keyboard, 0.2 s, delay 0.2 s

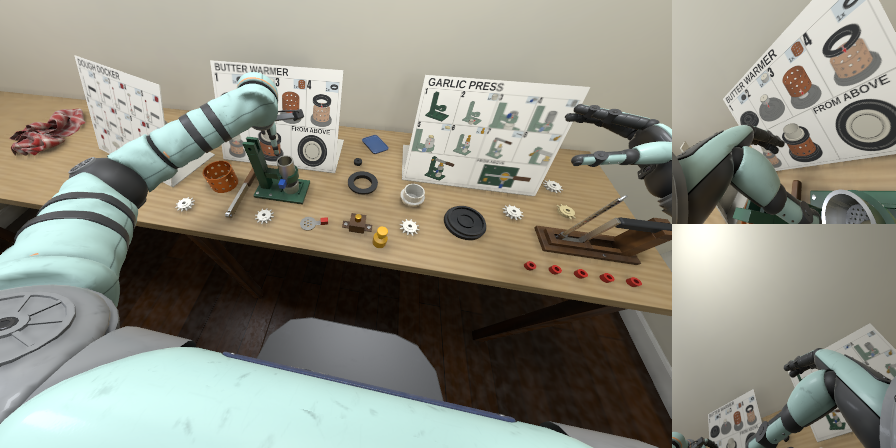R 329 187 268, -90 10 43, 42 -11 90, 81, tips 13 -10 103, 18 89 104, 3 90 105. L -186 393 546, -2 100 8, 42 8 -90, 81, tips 13 9 103, 18 -88 104, 3 -88 105. Base. Camera 1457, -1 83 56, 100 1 0

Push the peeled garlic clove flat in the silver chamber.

L> d4 f20 s2 k1
